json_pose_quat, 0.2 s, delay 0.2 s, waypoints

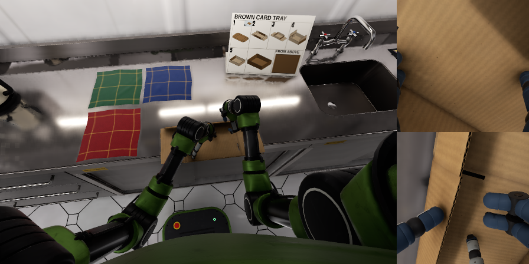R 516 -218 33, -4 -2 -100, -94 -34 5, 39, tips 0 -28 129, 12 28 131, -12 28 130. L 439 -85 16, -1 1 -100, 56 -83 -1, 126, tips 0 75 145, 12 -74 146, -12 -74 147. Base. Camera 95 -10 773, 48 -7 -87, -15 -99 0
{"right": {"position": [0.516, -0.218, 0.033], "rotation": [0.020, 0.819, -0.573, -0.013], "gripper": 0.039, "thumb": [0.000, -0.028, 0.129], "index": [0.012, 0.028, 0.131], "middle": [-0.012, 0.028, 0.130]}, "left": {"position": [0.439, -0.085, 0.016], "rotation": [0.006, -0.956, -0.295, 0.005], "gripper": 0.126, "thumb": [0.000, 0.075, 0.145], "index": [0.012, -0.074, 0.146], "middle": [-0.012, -0.074, 0.147]}, "base": [0.000, 0.000, 0.000]}

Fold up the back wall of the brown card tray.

{"right": {"position": [0.502, -0.218, 0.022], "rotation": [0.026, 0.820, -0.572, -0.019], "gripper": 0.026, "thumb": [0.000, -0.025, 0.129]}, "left": {"position": [0.439, -0.083, 0.008], "rotation": [0.019, -0.954, -0.300, 0.009], "thumb": [0.000, 0.074, 0.145], "index": [0.012, -0.073, 0.146]}}
